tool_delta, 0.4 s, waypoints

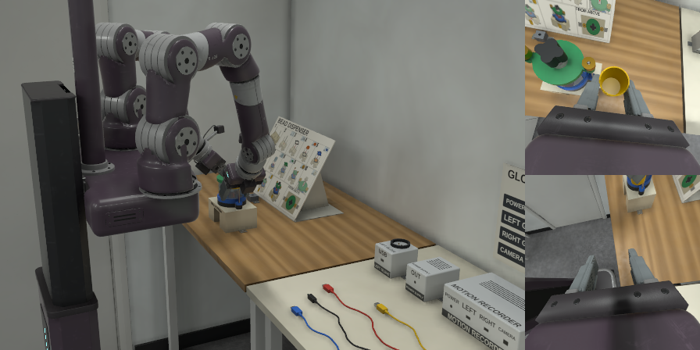R -76 566 1635, -29 72 63, 91 0 42, 56. L -97 610 1899, 63 72 30, 42 0 -91, 44. Base. Camera 803, 0 30 95, 100 0 0

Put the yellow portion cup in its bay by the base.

R501500501500500500500 L371412539500499500490
